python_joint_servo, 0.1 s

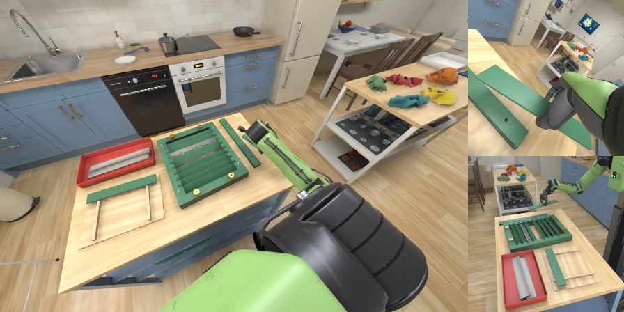R joints 6 39 109 -108 78, 430 -453 101, 0 -5 -100, 17 -98 5, 26, tips 17 19 124, 15 75 125, 7 45 63, -10 43 56. Torso joints 777. Base. Head -35 52. Camera 112 -43 675, 51 -35 -79, -57 -82 0
arm.servo_j([0.106, 0.685, 1.908, -1.890, 1.369])
arm.gripper.move(0.026)
arm.move_thumb(0.017, 0.019, 0.124)
arm.move_index(0.015, 0.075, 0.125)
arm.move_middle(0.007, 0.045, 0.063)
arm.move_ring(-0.010, 0.043, 0.056)
torso.move(0.777)
base.move(0.000, 0.000, 0.000)
head.move(-0.609, 0.906)

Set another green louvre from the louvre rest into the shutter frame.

arm.servo_j([0.114, 0.675, 1.907, -1.882, 1.346])
arm.gripper.move(0.011)
arm.move_thumb(0.017, 0.031, 0.122)
arm.move_index(0.016, 0.063, 0.123)
head.move(-0.608, 0.906)
